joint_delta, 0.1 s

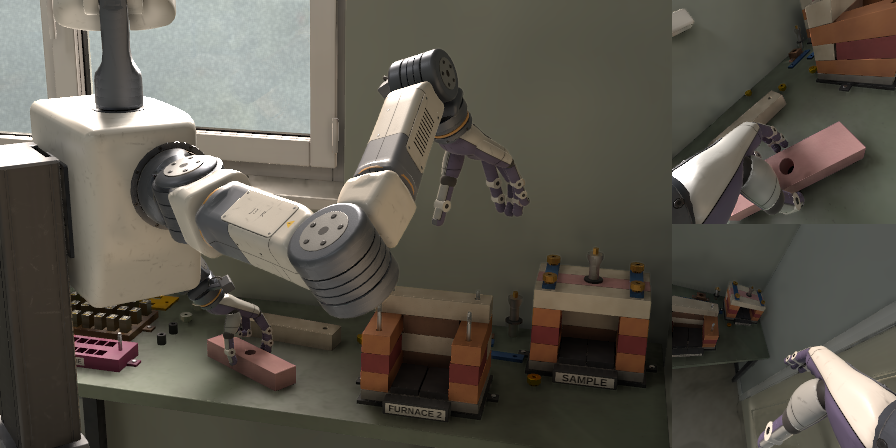R joints 109 89 -75 125 -92 88 -145, 420 -381 491, 0 0 -100, 100 0 0, 96, tips 15 -12 123, 21 106 124, 4 106 125, -13 107 122, -28 104 102. L joints 61 63 -123 121 -11 -53 128, 379 247 36, 5 -22 -97, -98 -20 0, 67, tips 15 -5 124, 24 -87 125, 6 -88 126, -10 -41 64, -22 -40 58. Torso joints 821. Base. Camera -459 -1431 896, 50 81 -30, 85 -53 0

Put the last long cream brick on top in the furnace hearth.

Rt500500500 L532524508536550487462499t500500500i500500500m500500500r500500502l500500500 B500500500
